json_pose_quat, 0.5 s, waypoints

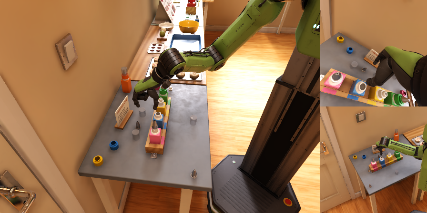R 480 -381 135, -2 2 -100, 57 -82 -2, 35, tips 15 12 124, 15 81 126, 6 43 74, -10 40 66. Base. Camera 828 127 657, -48 -58 -65, -76 65 -2
{"arm": {"position": [0.480, -0.381, 0.135], "rotation": [0.011, -0.954, -0.298, 0.006], "gripper": 0.035, "thumb": [0.015, 0.012, 0.124], "index": [0.015, 0.081, 0.126], "middle": [0.006, 0.043, 0.074], "ring": [-0.010, 0.040, 0.066]}, "base": [0.000, 0.000, 0.000]}

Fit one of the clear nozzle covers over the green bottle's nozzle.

{"arm": {"position": [0.447, -0.464, 0.075], "rotation": [0.000, -0.990, -0.144, 0.002], "middle": [0.006, 0.043, 0.075]}}
